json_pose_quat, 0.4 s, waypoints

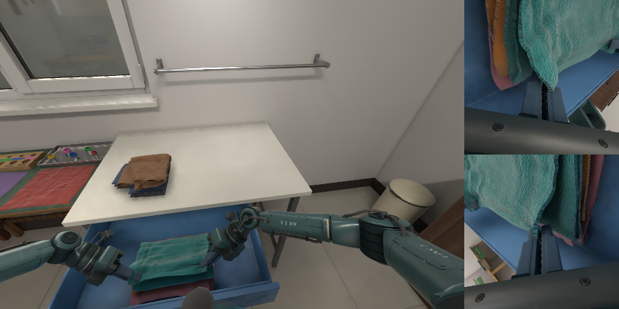R 375 28 726, -21 71 -68, 7 -68 -73, 3. L 368 233 725, -21 -70 -68, -6 -68 73, 3. Base. Camera 115 -13 1337, 79 -12 -60, -15 -99 0
{"right": {"position": [0.375, 0.028, 0.726], "rotation": [0.394, -0.912, -0.074, 0.084], "gripper": 0.003}, "left": {"position": [0.368, 0.233, 0.725], "rotation": [0.392, 0.913, -0.072, -0.086], "gripper": 0.003}, "base": [0.000, 0.000, 0.000]}

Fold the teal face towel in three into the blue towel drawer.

{"right": {"position": [0.374, 0.026, 0.726], "rotation": [0.392, -0.913, -0.074, 0.084], "gripper": 0.002}, "left": {"position": [0.366, 0.234, 0.725], "rotation": [0.390, 0.914, -0.071, -0.084], "gripper": 0.002}}
